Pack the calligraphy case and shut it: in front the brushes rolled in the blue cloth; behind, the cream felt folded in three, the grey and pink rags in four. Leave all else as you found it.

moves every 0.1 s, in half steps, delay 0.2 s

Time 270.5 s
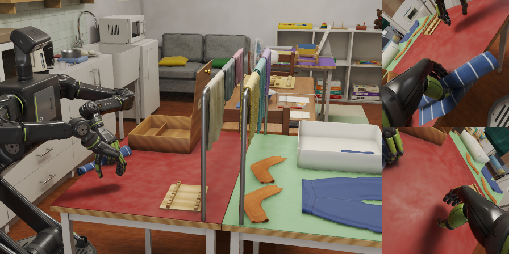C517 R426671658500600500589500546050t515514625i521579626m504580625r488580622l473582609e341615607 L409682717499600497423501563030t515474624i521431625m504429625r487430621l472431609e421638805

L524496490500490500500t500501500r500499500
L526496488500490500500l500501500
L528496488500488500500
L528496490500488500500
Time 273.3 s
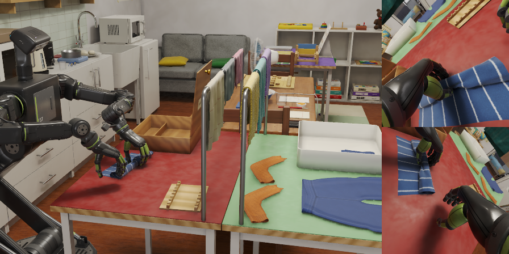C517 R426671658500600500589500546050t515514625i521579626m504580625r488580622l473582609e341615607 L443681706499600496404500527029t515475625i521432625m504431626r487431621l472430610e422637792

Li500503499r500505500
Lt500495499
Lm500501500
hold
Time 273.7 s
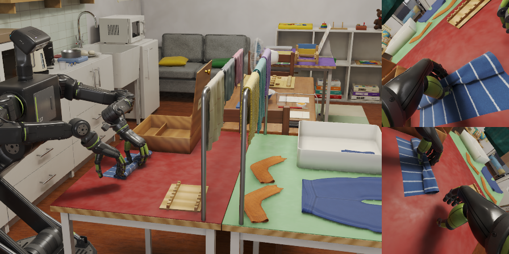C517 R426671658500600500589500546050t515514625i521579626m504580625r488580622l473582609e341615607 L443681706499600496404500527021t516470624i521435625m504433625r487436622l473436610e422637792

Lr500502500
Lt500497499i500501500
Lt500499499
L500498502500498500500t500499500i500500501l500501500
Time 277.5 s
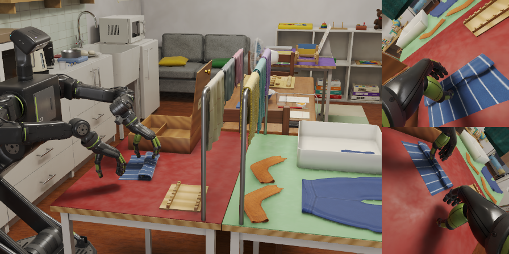C517 R426671658500600500589500546050t515514625i521579626m504580625r488580622l473582609e341615607 L454672704500600496400500508045t515483624i521423625m504423625r487422621l472420609e423631785

L488494502
hold
hold
L499498504
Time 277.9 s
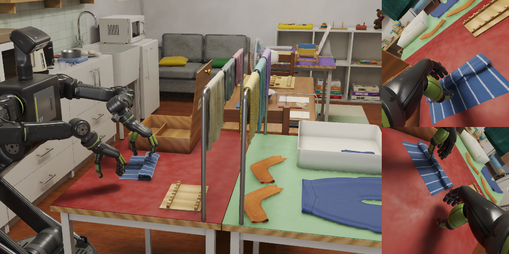C517 R426671658500600500589500546050t515514625i521579626m504580625r488580622l473582609e341615607 L451670704500600496400500508045t515483624i521423625m504423625r487422621l472420609e423631785

hold
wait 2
L500500502
L502504502
L502508500502500500500
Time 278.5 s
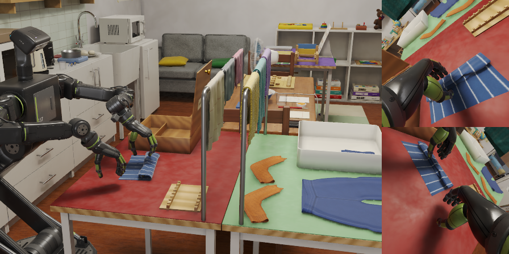C517 R426671658500600500589500546050t515514625i521579626m504580625r488580622l473582609e341615607 L451670705499600496400500508045t515483624i521423625m504423625r487422621l472420609e423631785

L502510500
L502508502
L502508502
L500508502
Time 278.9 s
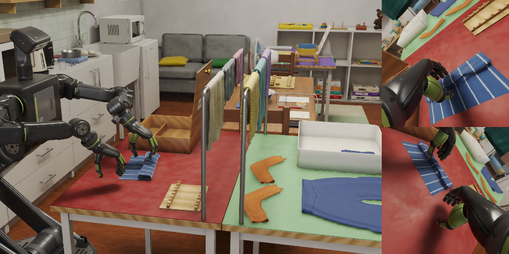C517 R426671658500600500589500546050t515514625i521579626m504580625r488580622l473582609e341615607 L452672704499600498400499508045t515483624i521423625m504423625r487422621l472420609e423632784

L498506502
L500506502
L500506502
L500506502
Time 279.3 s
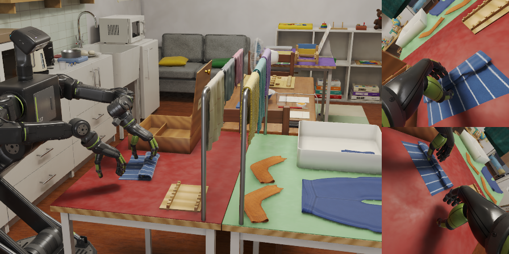C517 R426671658500600500589500546050t515514625i521579626m504580625r488580622l473582609e341615607 L452674704499600497400499508045t515483624i521423625m504423625r487422621l472420609e423633784

L500506502
L498506502
L497506504
L498506502
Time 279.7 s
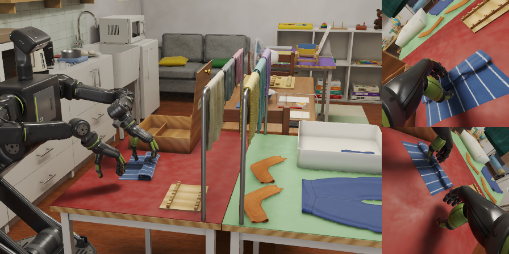C517 R426671658500600500589500546050t515514625i521579626m504580625r488580622l473582609e341615607 L452676704499600497400499508045t515483624i521423625m504423625r487422621l472420609e423634784

L500506502
L500506502
L500506502
L500506502
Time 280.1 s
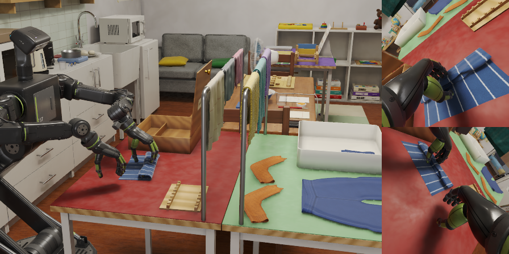C517 R426671658500600500589500546050t515514625i521579626m504580625r488580622l473582609e341615607 L452678704499600497400499508045t515483624i521423625m504423625r487422621l472420609e423635785

L498504502
hold
hold
L499488504502500498500
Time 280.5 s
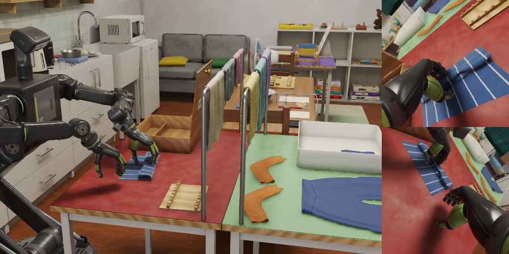C517 R426671658500600500589500546050t515514625i521579626m504580625r488580622l473582609e341615607 L452680704499600497400499508045t515483624i521423625m504423625r487422621l472420609e422636785

L499480504
L498474502
L498474502
L491478503
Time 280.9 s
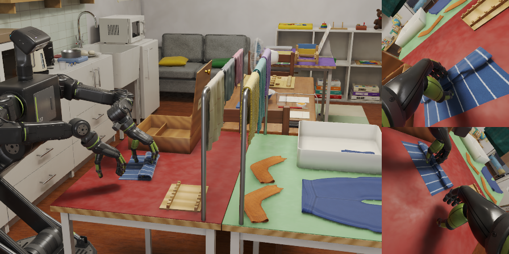C517 R426671658500600500589500546050t515514625i521579626m504580625r488580622l473582609e341615607 L452676705500600498400500508045t515483624i521423625m504423625r487422621l472420609e423634784

L483486503
L483492503
L485494504
hold
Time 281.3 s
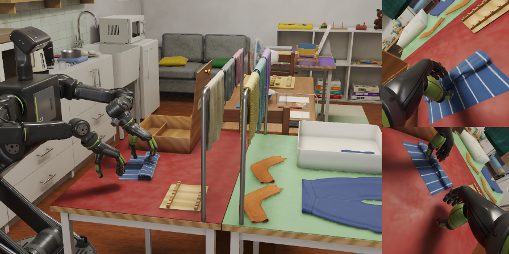C517 R426671658500600500589500546050t515514625i521579626m504580625r488580622l473582609e341615607 L449673705500600499400500508045t515483624i521423625m504423625r487422621l472420609e423633784

hold
hold
L498500502
L498504502500498500500
L497508504
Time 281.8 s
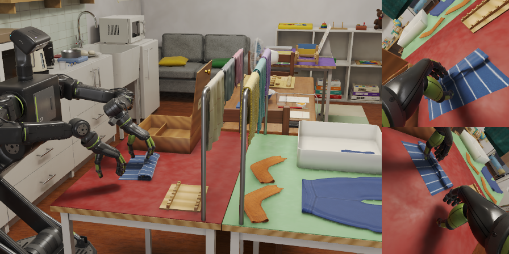C517 R426671658500600500589500546050t515514625i521579626m504580625r488580622l473582609e341615607 L449673705500600499400500508045t515483624i521423625m504423625r487422621l472420609e423633784

L497508504
L500506502e500498498
L500506502e500498498
L500506502
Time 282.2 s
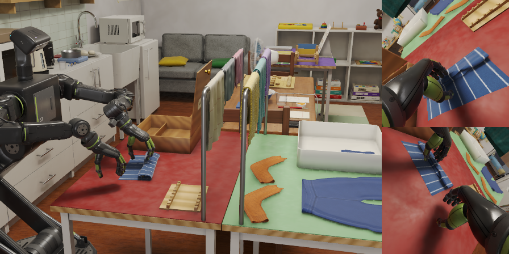C517 R426671658500600500589500546050t515514625i521579626m504580625r488580622l473582609e341615607 L448675705500600499400500507045t515483624i521423625m504423625r487422621l472420609e423634784

L498506502
L498504502
L498504502
L500506502
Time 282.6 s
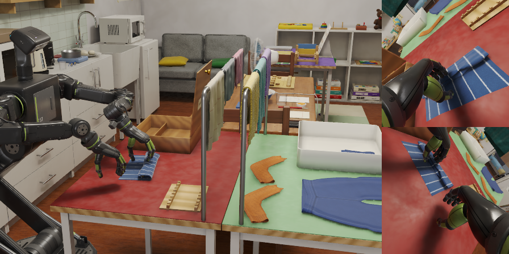C517 R426671658500600500589500546050t515514625i521579626m504580625r488580622l473582609e341615607 L448677705500600499400500507045t515483624i521423625m504423625r487422621l472420609e423634784

L500506502
L499506504
L499506504
L498506502
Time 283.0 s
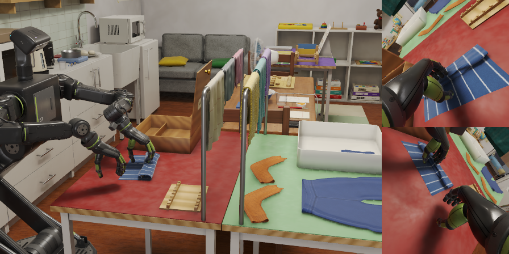C517 R426671658500600500589500546050t515514625i521579626m504580625r488580622l473582609e341615607 L448679705500600499400500507046t515483624i521422625m504423625r487422621l472420609e423635784

L498506502
L498498502m500500501
Li500500501
Li500501501
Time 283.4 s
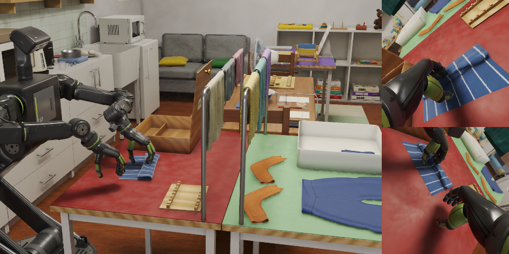C517 R426671658500600500589499546050t515514625i521579626m504580625r488580622l473582609e341615607 L449679705500600498400501507046t515483624i521422625m504423625r487422621l472420609e422636785

Lm500499500
hold
hold
hold
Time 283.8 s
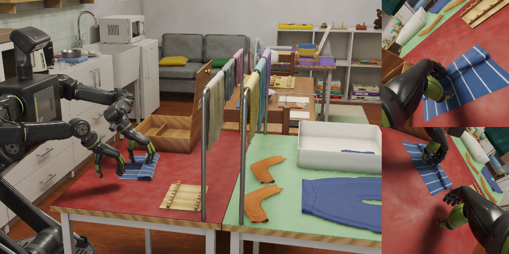C517 R426671658500600500589500546050t515514625i521579626m504580625r488580622l473582609e341615607 L448679705500600499400500507046t515483624i521423626m504423625r487422621l472420609e422636784

L491500503500502502500
L485502504i500500499m500501500
L483502505
L483502505
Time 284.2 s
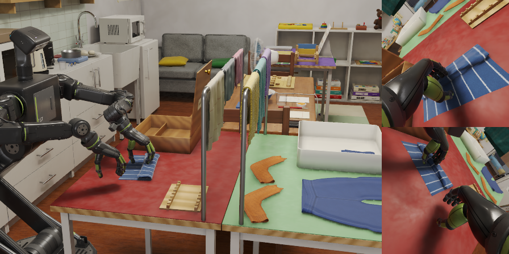C517 R426671658500600500589500546050t515514625i521579626m504580625r488580622l473582609e341615607 L447679705500600498400500508046t515483624i521422626m504422625r487422621l472420609e422636785

L483500503
L483500503
L483500503
L483500503
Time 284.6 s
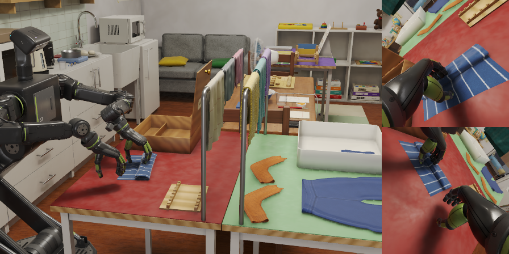C517 R426671658500600500589500546050t515514625i521579626m504580625r488580622l473582609e341615607 L444679705500600498400500508046t515483624i521422625m504423625r487422621l472420609e422637785

L483500503i499501501
L483500503
L483500503
L483500503i500502500
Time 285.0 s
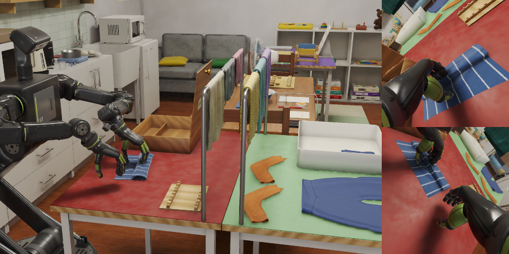C517 R426671658500600500589500546050t515514625i521579626m504580625r488580622l473582609e341615607 L441679706500600498400500508046t515483624i521422625m504423625r487422621l472420609e422637785

hold
Lm501500500
Li501502500
hold
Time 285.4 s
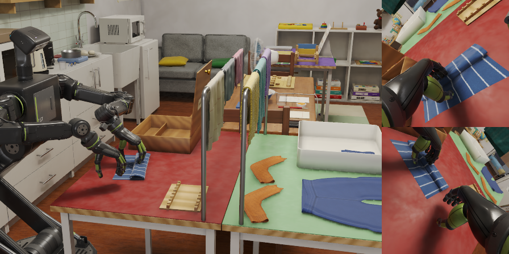C517 R426671658500600500589500546050t515514625i521579626m504580625r488580622l473582609e341615607 L439679706500600498400500508046t515483624i520422626m504423625r487422621l472420609e422637785

hold
L498486502i500502499m499500500
L500472500
L502462500i500501500
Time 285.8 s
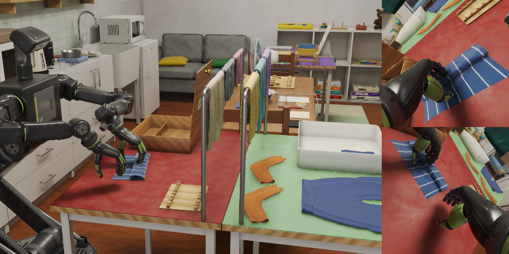C517 R426671658500600500589500546050t515514625i521579626m504580625r488580622l473582609e341615607 L439679706499600499400499508046t515483624i521422626m505423625r487422621l472420609e422637785

L504462501499500496500t500501500i500498500m500499500
L504470501498502488500
L506482499499502482500i500498500r500499500l500499500e504484503
L508488499497502479500
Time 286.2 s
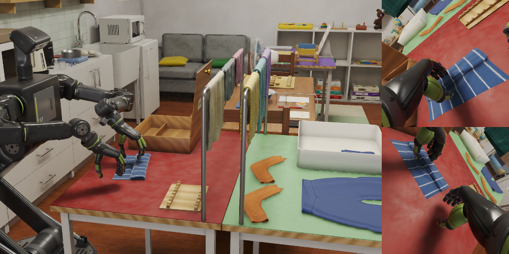C517 R426671658500600500589500546050t515514625i521579626m504580625r488580622l473582609e341615607 L440672705502600498400502508046t515484624i521423625m504422625r487422621l472420609e423634784

L509488497498504477500t500501500
L511490496498504477500
L511492494498504477500t500501500i500499500m500499500r500499500
L513494494499504480500
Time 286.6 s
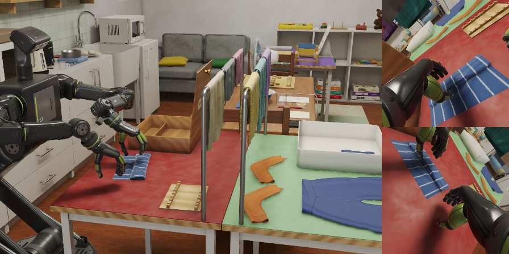C517 R426671658500600500589500546050t515514625i521579626m504580625r488580622l473582609e341615607 L442669705517598497402517511048t515484624i521422625m504422625r487421621l472419609e423632785

L515496494499502480500t500501500l500499500
L515496496497502481500
L513498496497502483500
L509498497498502488500
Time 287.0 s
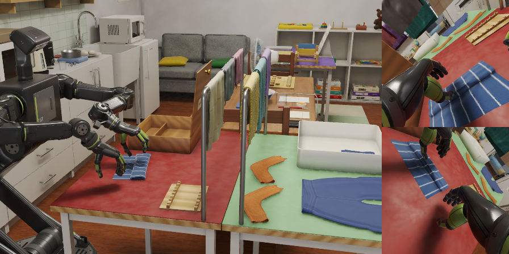C517 R426671658500600500589500546050t515514625i521579626m504580625r488580622l473582609e341615607 L446668703532595495406532513049t515485624i521421625m504421625r487421621l472419609e423632784

L507498497499502492500
hold
L500498502500500498500
hold
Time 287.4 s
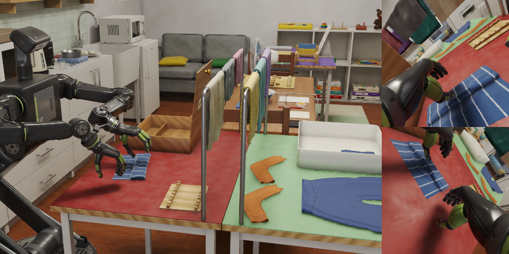C517 R426671658500600500589500546050t515514625i521579626m504580625r488580622l473582609e341615607 L449668702539592494409540514049t515485624i521421625m504421625r487421621l472418609e423632784

hold
Li500499500
Lt516492501i500489500m500495501r500499501
Lt541473494i502468495m500480502r500490501l499496499
Lt552451478i504450483m500457497r498469498l496489497
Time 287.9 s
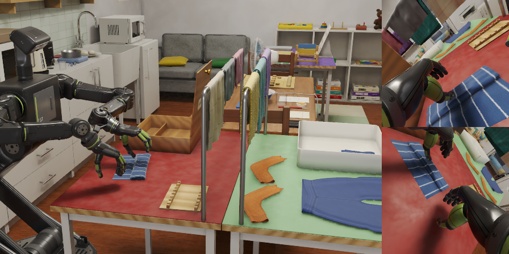C517 R426671658500600500589500546050t515514625i521579626m504580625r488580622l473582609e341615607 L449668702540591494410540514050t518484625i521418625m504420626r487420621l472418609e423632784

Lt537436461i505453476m500440482r497450487l491472488
Lt500434454i503473482m501454481r496451478l490465479
Li501488490m501476485r498471483l493476483
Lt489481486i501493493m500490491r499489491l497489490
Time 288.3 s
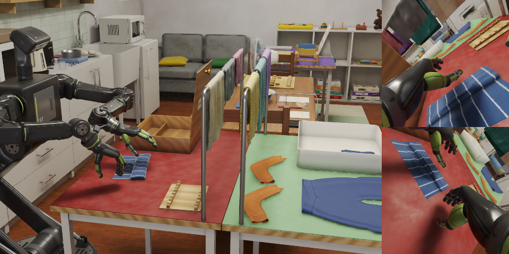C517 R426671658500600500589500546050t515514625i521579626m504580625r488580622l473582609e341615607 L449668702540591494410540514041t573417588i526364604m504359613r484371611l464391598e423632784

Lt493495498m500493492r499494494l499495494
Lt496499501
L496500499496500499500t496499500m500497497
L495502495494498497500t498499500
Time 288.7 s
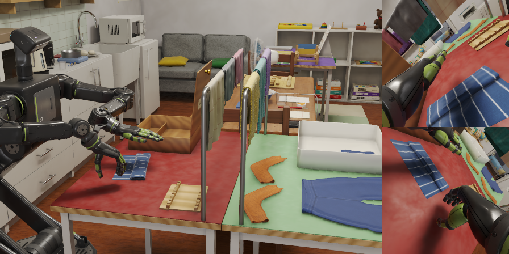C517 R426671658500600500589500546050t515514625i521579626m504580625r488580622l473582609e341615607 L449668702540591494410540514030t557397575i527357597m504348603r482357599l461378586e423632784

L493506491491498494500r500499499
L492510489489498494500
L491516491487496494500
L493518491487496494500t501500500e495516491
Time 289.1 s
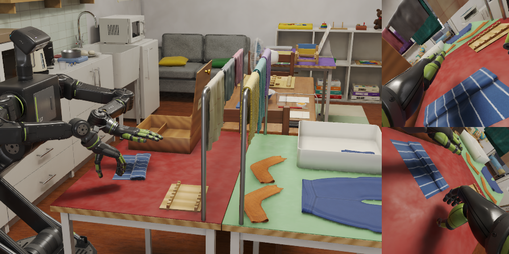C517 R426671658500600500589500546050t515514625i521579626m504580625r488580622l473582609e341615607 L448670699543590489411544510030t556396575i527357597m504346602r482355597l460377585e422635782

L493522493487498494500
L495524493485498492500t501500500
L494528497485496492500t499500500
L494528499487498494500
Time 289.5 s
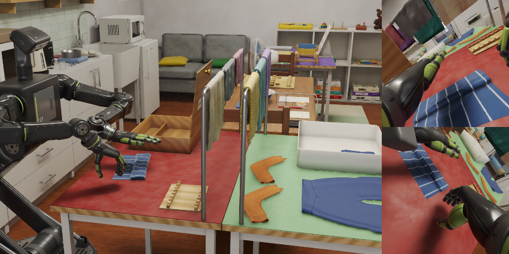C517 R426671658500600500589500546050t515514625i521579626m504580625r488580622l473582609e341615607 L447675697548586481413549503030t557397574i527357597m504346602r482355597l460377585e421639781

L498532500492498497500t499500500
L500534502
L498534502e494514497
L500532502e496510497
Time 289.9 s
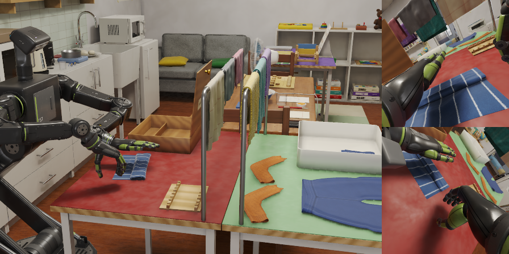C517 R426671658500600500589500546050t515514625i521579626m504580625r488580622l473582609e341615607 L446681696550583477414551499030t556396574i527357597m504346602r482355597l460377585e419645781

L500524502
L498516502
L500506502
hold
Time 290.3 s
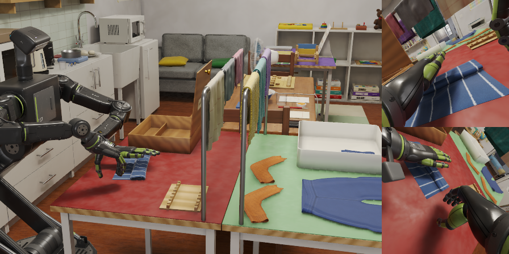C517 R426671658500600500589500546050t515514625i521579626m504580625r488580622l473582609e341615607 L446688696550583477414551499030t555396574i527357597m504346602r482355597l460377585e419647781

hold
hold
L497500504
L497504504498502498500
L500506502
